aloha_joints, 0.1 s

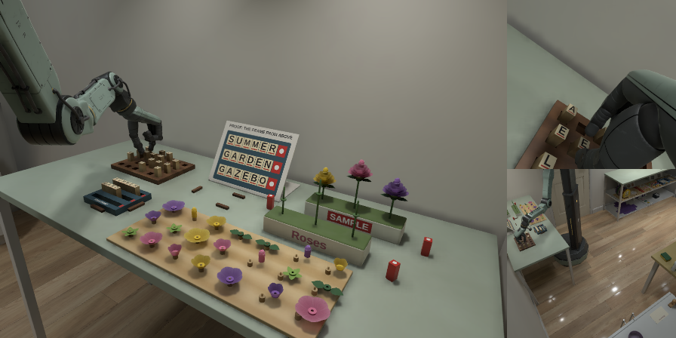R joints -81 23 76 -25 -70 42, 251 629 60, 2 1 -100, 75 66 2, 9, tips 20 36 148, 21 76 150, 8 53 89, -14 48 80. Torso joints 693. Camera 351 -544 445, 22 90 -38, 97 -23 3
[-1.408, 0.405, 1.328, -0.435, -1.220, 0.733, 0.08, 0.020, 0.036, 0.148, 0.021, 0.076, 0.150, 0.008, 0.053, 0.089, -0.014, 0.048, 0.080, 0.693]

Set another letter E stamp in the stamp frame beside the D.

[-1.410, 0.405, 1.301, -0.441, -1.195, 0.748, 0.08, 0.020, 0.036, 0.148, 0.021, 0.077, 0.150, 0.008, 0.053, 0.089, -0.014, 0.048, 0.080, 0.693]
